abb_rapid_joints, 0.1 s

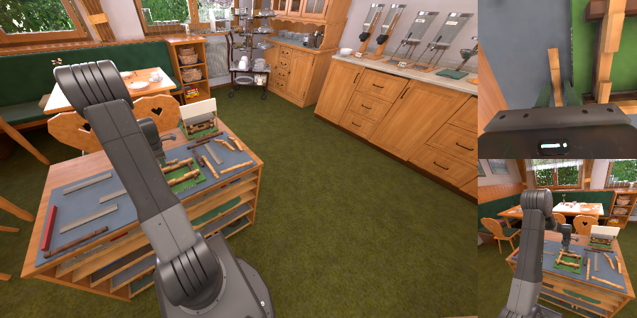R joints -3 48 79 0 54 95, 608 -34 785, 0 0 -100, -100 2 0, 26. Torso joints 357. Base. Camera -98 -44 1402, 61 -38 -70, -53 -85 0
MoveAbsJ [-3.4,47.7,78.8,-0.3,53.6,94.5], vmax, fine, tool0;
g_MoveTo 25.9;
Set_torso [356.5];
Set_base [0.0,0.0,0.0];

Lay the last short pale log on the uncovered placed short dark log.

MoveAbsJ [-3.1,47.6,78.8,0.2,53.4,93.9], vmax, fine, tool0;
g_MoveTo 8.9;
Set_base [-0.1,0.1,0.0];
